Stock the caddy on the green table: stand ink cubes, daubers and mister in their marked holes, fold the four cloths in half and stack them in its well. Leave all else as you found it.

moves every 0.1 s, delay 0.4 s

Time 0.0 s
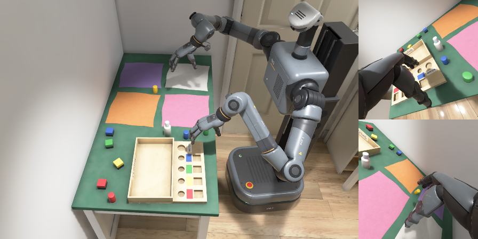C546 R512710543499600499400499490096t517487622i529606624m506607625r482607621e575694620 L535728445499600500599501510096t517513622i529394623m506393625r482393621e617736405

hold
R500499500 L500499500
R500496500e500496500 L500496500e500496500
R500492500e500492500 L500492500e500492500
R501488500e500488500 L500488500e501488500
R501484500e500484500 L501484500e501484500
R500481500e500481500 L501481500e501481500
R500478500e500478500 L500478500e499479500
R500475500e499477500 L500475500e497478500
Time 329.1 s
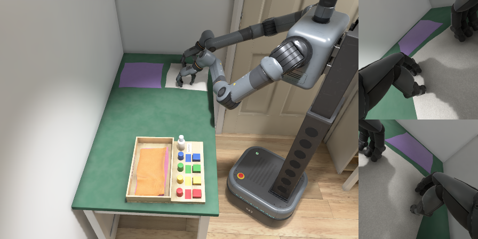C546 R523758615501600500401501513039t517519624i526574625m506574625r485574621e633687605 L517757573498600500599502487038t517481623i526427625m506426624r485428621e562705480

Rt501511498i499494499 Lt502492499r500502500
Rt501512498i499493499m500496500 L497506500t501494500m500501501r500502500
R499506500500500499500t501515497i499492498m500497499r500499500 Lt501495500i500500501r500502500
Rt501513497i499491498m500496499r500498500 L497507500t502494499i500501500r500502500
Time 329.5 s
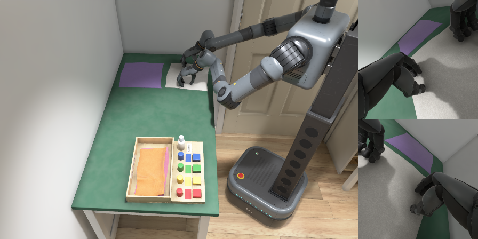C546 R524758615500600500401500513038t517519624i526574625m506574625r485571621e633687605 L518757573499600500599501487030t516477623i525432624m506429623r485431621e562706480

R501506500i499491498m500496499r500497500 L498507499t502491499i500502500m500502500r500502500
R501506500t499491503i500503501m500500501r500501500 L498506499t502489498i500503499r500502500
R501507501t499492503i500502501m500502501r500499500 Lt502486497i500504499m500503499
Rt499491503i500504501m500500501r500501500 Lt502484496i500505499m500504499r500501500
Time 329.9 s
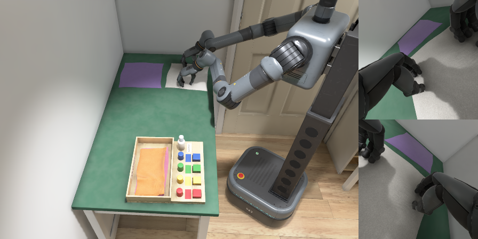C546 R523758615500600500401500513021t517532621i526570624m506570624r486568621e633687605 L518757573499600500599501487028t515476623i525433624m506430624r486433621e562705480

Rt500498501i500501501m500501501r500498500 L497505499t503482496i500506499m500504499r500501500
Rt500504499i500497500m500499500r500498500 Lt502487497r500502500
Rt501509498i500495499m500498500r500497500 L499505499t501495499m500503500r500502500
Rt500507499i500497500 L500506499t500501501i500500501r500503500
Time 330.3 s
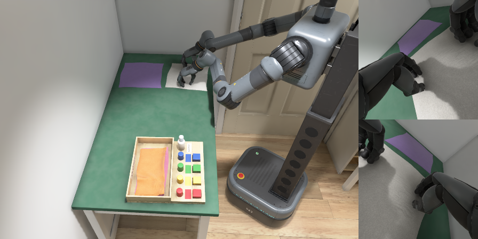C546 R523758615500600500401500513019t517533622i525568624m506568624r486567621e633688605 L518757573499600500599501487021t516472622i525436623m506433624r486435621e562706480

R502507501t500502500i500498500 L500506499t499505502i500498501m500501501
Rt499497501r500498500 Lt499506502r500502500
Rt500496501 L501507499t499506502r500502500
Rt500496501i500499500 Li500497502
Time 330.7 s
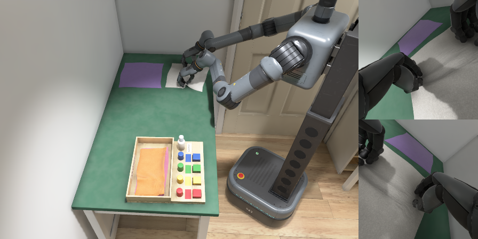C546 R523758615500600500401500513012t518537621i525566624m506566624r486564621e633687605 L517757573498600501599502487004t518459620i525441622m506436623r486437621e562706480

Rt500496501 Lt499505502i500496502m500500501r500499500
Rt500494502m500500501r500502500 Lt499507502i500494502m500499501r500496500
Rt499493502i500499501r500504500 Lt499508502i501493502m500498501r499494500
Rt499492502 L500507499t499509502
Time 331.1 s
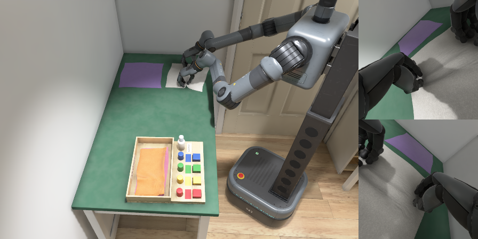C546 R523758615500600500401500513013t517536622i525566624m506566624r486562621e633687605 L517757573498600501599502487008t518463621i525441623m506436623r486440621e562706480

Rt499491501 Lt499510502i501492502
Rt499491501 Lt499511502i501491502m500498501
Rt499491501m500499500 Lt499512502i501490502
Lt499512503i501489502m500497502
Rt500494501 Lt499512503
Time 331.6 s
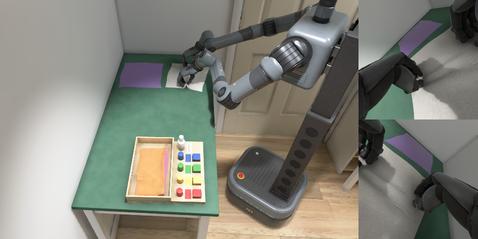C546 R523758615500600500401500513016t517534623i525566625m506566624r486565621e633687605 L517757573498600501599502487010t517465622i525440623m506436624r486435621e562706480

Rt500494501 Lt499512502i501490502
Lt499513502
L501508499t499515501i501492501m500495501r500498500
L502507499499500500500t499515501i501492501
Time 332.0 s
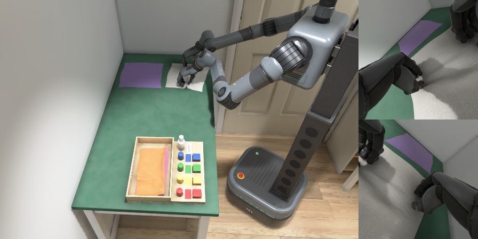C546 R523758615500600500401500513021t517528623i525566625m506566625r486566621e633687605 L517757573498600501599502487016t517468623i525437624m506435624r486434621e562706480

Ri500499499 L503507499t499515501i501492501m500494501r500498500
L503507499t500514501i501492501m500493501r500497500
L504506499t500515500i501492500m500493500r500496500
L504506499t500516501i501491500m500493500
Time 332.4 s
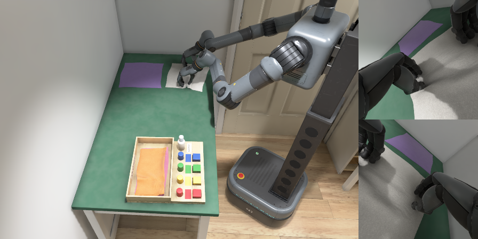C546 R523758615500600500401500513021t517528623i525566625m506566625r486566621e633687605 L517757573498600501599502487020t517470623i525433625m506435625r486434621e562705480

L504506499t499516500m500493500r500497500
Ri500501500 L505506499t499516500i501494500m500494500r500497500
Rt500497501r500498500 L505506499t499518500i500495500m500494500r500496500
Rt500503500i500499500m500499500r500495500 L505506500i500496500
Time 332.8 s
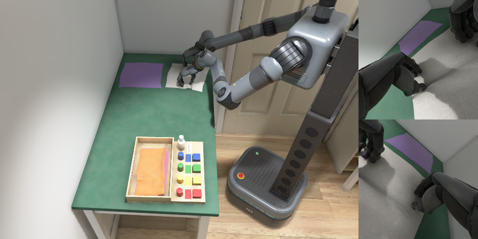C546 R523758615500600500401500513020t517528623i525565624m506566625r486566621e633687605 L518757573498600501599502487032t517477623i526427625m506429625r485430621e562706480

Rt501508498i500497499m500498499 L505506500t498519500i500496500m500495500r500496500
Rt501508498m500497499 L506506500t498518500m500496500
Rt501506499i500498500r500498500 L506506500t500501501i500501500m500501500r500501500
Rm500498500 Lt501485499i499507500m500505500
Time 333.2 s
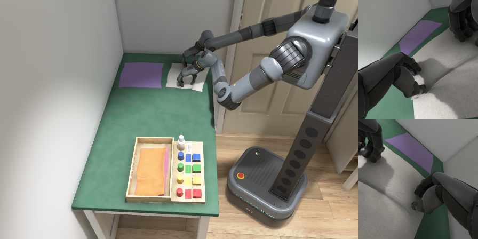C546 R523758615501600500401501513021t517528623i525565624m506565624r486566621e633687605 L519757573498600501599503487042t518480623i526421625m506422624r485426621e562706479

Rt500504499 Lt502472495i499514498m500509499
Rt500503499 Lt504464490i499519497m500511498
Rt500501500i500500501r500499500 Lt503475493i499514497r500503500
Rt500501500 Lt500495499i499509499m500506499r501506500
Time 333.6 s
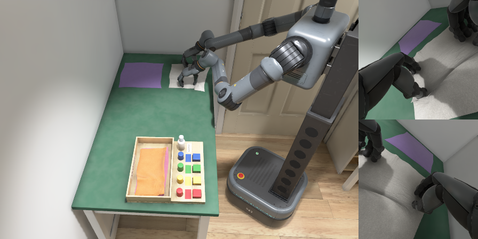C546 R524758615501600500401501513016t517531623i525563623m506565624r486561621e633687605 L521757573498600501599502487053t516487623i527417625m506418624r485423621e563706479

Rt500501500i500502500 L501505499t499508504i500504500m500503500r501507500
Ri500502500r500499500 Lt498511505i500502501m500502501r501506500
Lt499509503i500501500r500504500
Rt500500501 Lt499506502i500501500m500500501r500503500
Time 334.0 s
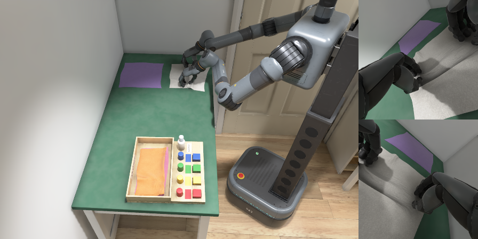C546 R523758615501600500401501513015t517531623i525562624m506563624r486560621e633687605 L521757573498600501599502487008t519455617i526430623m506430623r485426621e563707479

Ri500502501 Lt500504502r500503500
Lt500504502i500500501
Lt500504501
Rm500499501r500499500
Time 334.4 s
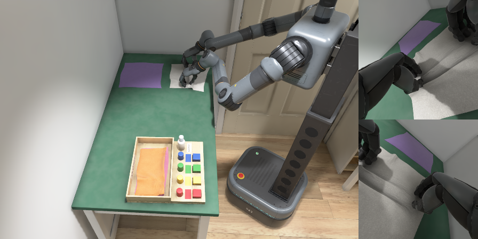C546 R524758615501600500401501513015t517531623i525562624m506563624r486559621e633687605 L521757573497600501599503487016t518464621i526431624m506433623r486433621e563707479

Ri500501500 Lr500501500
hold
Lt500502501
R500507501 L500505499
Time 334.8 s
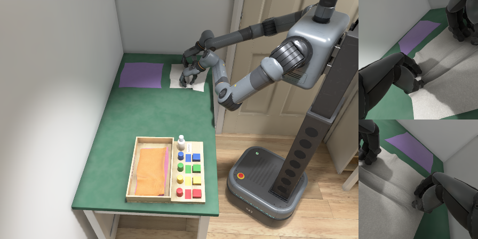C546 R524758615501600500401501513015t517531623i525563624m506563624r486559621e633687605 L521757573497600501599503487019t517466622i526431624m506432624r486436621e563707479

R500505501 L499502499t500503501
R501502500 L499499500
R501499500t500499500m500501500r500503500 L499495500
R501496500t500496500i500503501m500504500r499508500 L500491500
R500494500t500494500i500505501m500506500r499511500 L501489500t500507500i500499500m500497501r499492500
R500494500t500497500i500503500m500504500r499507500 L501489500t500512500i501493500m500491501r499487500
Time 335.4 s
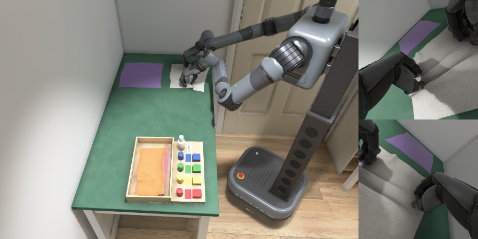C546 R523758615501600500401501513016t517530624i525563624m506562625r486558621e633687605 L521757573498600501599502487021t517469623i526430625m506432624r486437621e563707479

Rt500495500i501505500m500506500r499507500 L499492500t500512500i501492500m500491500r499487500
R500499500t500498500i500502500m500502500r500503500 L499494500
Rt500495500i500504500m500504500r500504500 L500496500
Ri500503500 L500497500m500499500
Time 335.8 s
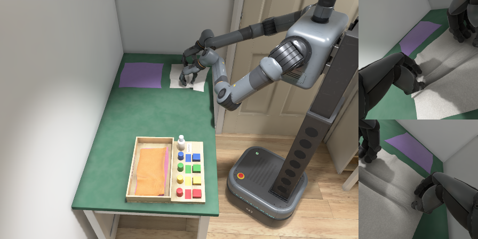C546 R524757615502600500401502513022t517527624i525566625m506566625r486565621e634687606 L521754572498600500599502487025t517472623i526430625m506432624r486435621e563706479

R500500500
hold
hold
R501500502m500501500r500501500
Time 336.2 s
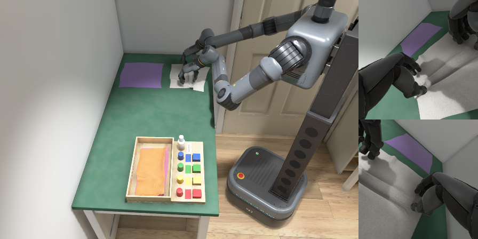C546 R524756615502600500401501513030t517524624i526570625m506570625r485571621e634687606 L521751572498600500599502487045t517484623i526423625m506423624r485423621e562706479

R502500505t500499500i500501500m500502500r500502500
R503501507
R504501508t500499500i500501500
R503502507
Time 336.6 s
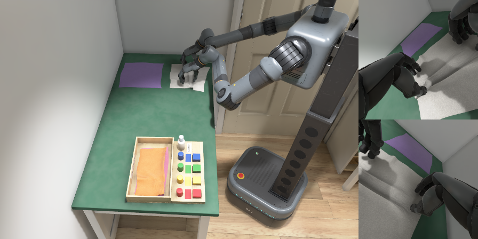C546 R524756615501600500401501513035t517521624i526572625m506572625r485573621e634687606 L521750573498600500599502487045t517484623i526423625m506423624r485423621e562706479

R502503505
R501503502
R501503501
hold
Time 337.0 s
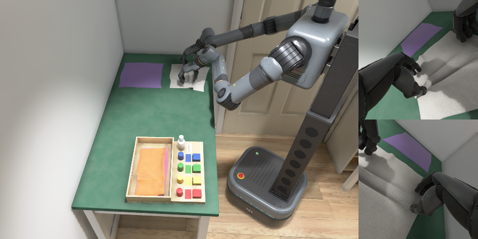C546 R525756618501600500401501513037t517520624i526573625m506574625r485574621e635686607 L521750573498600500599502487045t517484623i526423625m506423624r485423621e562706479

hold
hold
hold
R500502499
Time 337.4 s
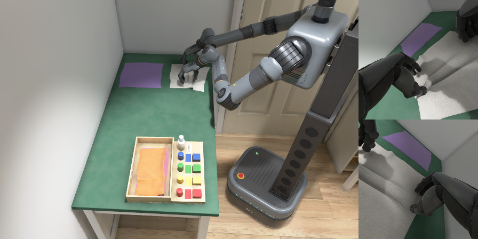C546 R525757619501600500401501513037t517520624i526574625m506574625r485574621e635687607 L521750573498600500599502487045t517484623i526423625m506423624r485422621e562706479

R500504500
R500504500
R500504500
R500505500i500501500
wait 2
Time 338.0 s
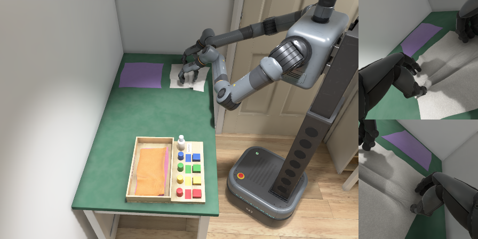C546 R525758619501600500401501513037t517520624i526573625m506574624r485574621e635687607 L521750572498600500599502487045t517484623i526423625m506423624r485423621e562706479

Ri500502500
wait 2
Ri500502500
Rm500501501
Rt500503499i500499500m500500501r500495500
Rt500508499i500496500m500499500r501494500
Rt501512498i499494499m500497499
Rt501512498i499493499
Rt501513497i499491498m500496499r500498500
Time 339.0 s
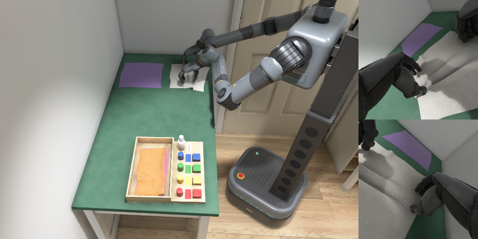C546 R525758619501600500401501513038t517519624i526574624m506573624r485574621e634687606 L521750572498600500599502487045t517484623i526423625m506423624r485423621e562706479

Rt500508499i499492499
R503505500t500507499i499491499m500496500r500497500
Rt500502500
Rt500499500i500495499r500496500
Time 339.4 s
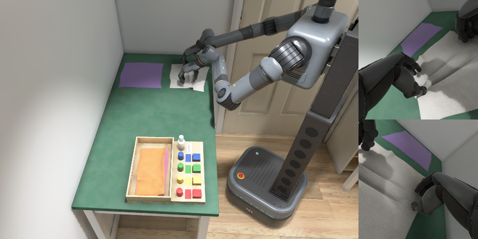C546 R524758619501600500401501513026t518529622i526572624m506571624r485569621e634687606 L521750572498600500599502487045t517484623i526423625m506423624r485423621e562706479

Rt500497501m500498500r500496500
R503506500t500496501r500498500
Rt499494502i500498500m500500501r500502500
Ri500502501m500502501r500501500
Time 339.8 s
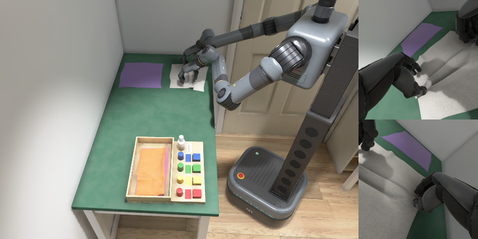C546 R524758619500600500401500513013t518537621i525568624m506567623r486566621e634687606 L521750572498600500599502487045t517484623i526423625m506423624r485422621e562706479

Rt500500501i500499500m500500501
Rt500504499i500497499m500499500
Rt500503500
Rt500507498i500495499m500497499r500499500
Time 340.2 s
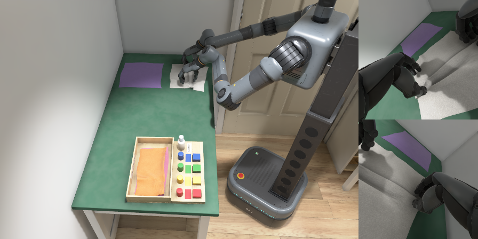C546 R524758619500600500401500513017t517533622i525567624m506567624r486564621e634687606 L521750572498600500599502487045t517484623i526423625m506423624r485423621e562706479

Rt501509497i500495499m500496499
hold
Rt500504499m500496500
Rt500500501i500500501
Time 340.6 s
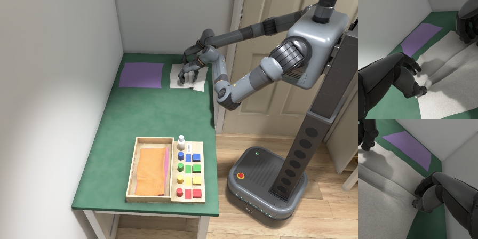C546 R525758619500600500401500513016t517534622i525565623m506568624r486564621e635687606 L521750572498600500599502487045t517484623i526423625m506423624r485422621e562706479

R503504500t500498501r500499500
Rt500497501i500501500
Rt499497501i500501500r500498500
Rt499496502i500502501
Rt500500501i500500501
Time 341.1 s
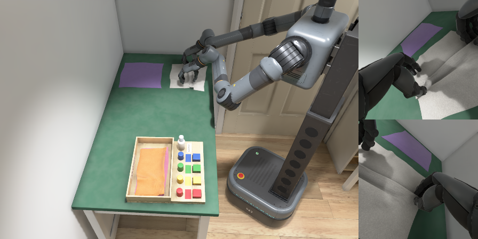C546 R524758619500600500401500513006t518541621i525561623m506567623r486563621e634687606 L521750572498600500599502487045t517484623i526423625m506423624r485422621e562706479

Rt501506498i500497499m500495499
Rt501513495i499493498m500493499r500499500
Rt501513495i499492498m500494499r500498500
Rt502516492i499488496m500493498
R503504500t502517492i499487495m500493498
Rt503520490i499485494m500492497r500499500
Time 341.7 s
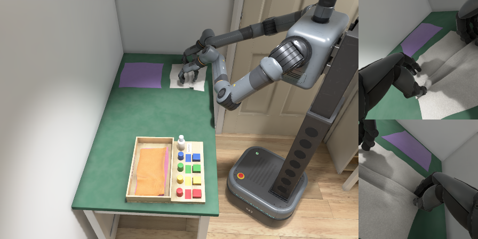C546 R525758619500600500401500513007t518540622i525562624m506565624r486561621e634687606 L521750572498600500599502487045t517484623i526423625m506423624r485423621e562706479

Rt503520489i499485494m500491497
Rt503521489i499484494r500499500
hold
Rm500490497
Ri499483494r500499500
hold
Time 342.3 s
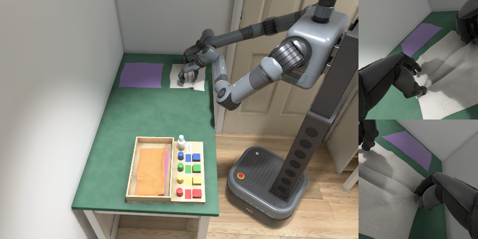C546 R525758619501600500401500513000t518546620i525561624m506562624r486558621e635687606 L521750572498600500599502487045t517484623i526423625m506423624r485423621e562706479

Rt503522488m500489496r500499500
Rr500499500
hold
Ri499483493
L501500500t500499500i500501500m500501500r500501500
L503500499
L506499498500500499500t500498500r500502500
L509498497500500497500t500492499i500505499m500502500
L511498496500500497500t500496500i500504500m500504500r500504500
L513498496499500497500t500491499i500506499m500503500
L515497496499500496500t500501500i500501500
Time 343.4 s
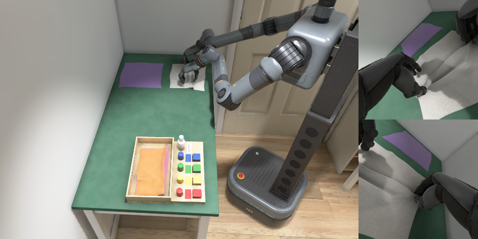C546 R525758619500600500401500513000t518546620i525560624m506562624r487556621e635687606 L522750572498600500599502487044t517484623i526423625m506423624r485423621e562706479

L516498495500500496500t500501500r500503500e503502495
L518500494500500496500t500493499i500505500m500503500r500505500e503502494
L519502493499500496500t500500501i500501500m500502500r500502500
L519503494499500496500t500498500i500504500m500504500r500505500
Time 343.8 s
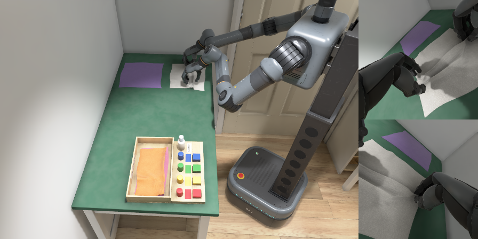C546 R525758619500600500401500513000t518546620i525560624m506562624r487556621e635687606 L526750571502600500599498487036t517479623i526427625m506426624r485426621e564707477

L518504495499500496500t500499501i500503501m500504501
L514507496499500497500t500497500m500504500
L509512498t500497500i500503500m500504500
L505513499t500493499i500505499m500503499
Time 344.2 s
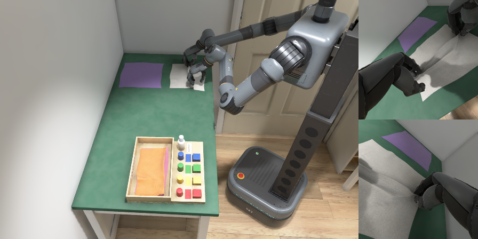C546 R525758619500600500401500513000t518546620i525560624m506562624r487556621e634687606 L534749568508600499599492487027t517474623i526431624m506429624r485431621e565709474

L502511500t500499500i500501500m500502500
L501507500t500497499i500502499
L500503500t500502500i500498500
hold
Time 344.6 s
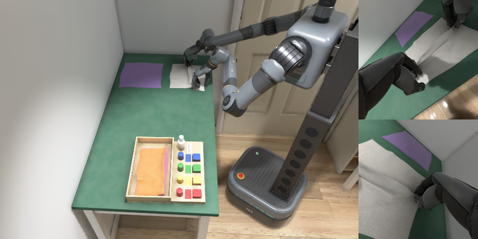C546 R525758619500600500401500513000t518546620i525560624m506562624r487556621e634687606 L540752566512599498598488487023t517473623i525434625m506433625r486434621e568711473

Lt500502501
hold
hold
L500501501
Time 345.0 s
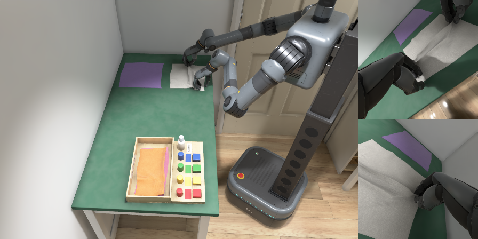C546 R525758619500600500401500513000t518546620i525560624m506562624r487556621e634687606 L541756566512599498598488487017t517470623i525437624m506435625r486434621e569711472

L500502501
L500503500
L501503500
hold
L501503500
hold
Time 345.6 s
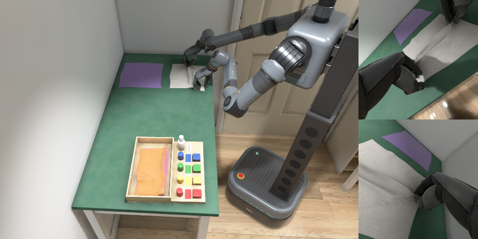C546 R525758619500600500401500513000t518546620i525560624m506562624r487556621e634687606 L541756566512599498598488487020t517472624i525435624m506435625r486434621e569711472

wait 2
L502502500
L504502500i500500501
L506502499
L508502499500500499500
L509503499i500503499
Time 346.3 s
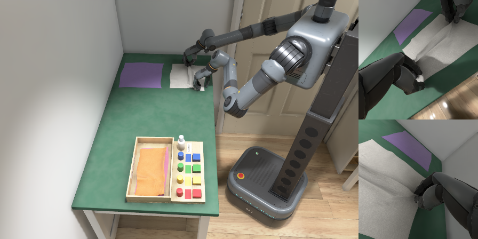C546 R525758619500600500401500513000t518546620i525560624m506562624r487556621e634687606 L541756566512599499598488487020t517472624i525435624m506435625r486434621e569711472

L510503499i500505499
L510502499
L510501499i500505499
L510501499
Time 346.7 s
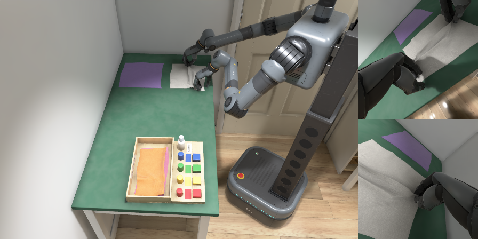C546 R525758619500600500401500513000t518546620i525560624m506562624r487556621e634687606 L542756565512599499599488487022t517472624i525432626m506435625r486434621e570712472

L509501499
L507501499
L506501500
L505501500
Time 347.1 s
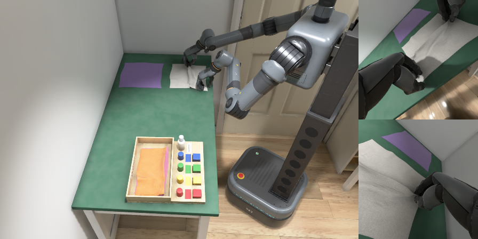C546 R525758619500600500401500513000t518546620i525560624m506562624r487556621e634687606 L546756565512599499598488487020t517472624i525435625m506435625r486434621e571713471

L504502500i500501500
Li500500499
L502502500
hold
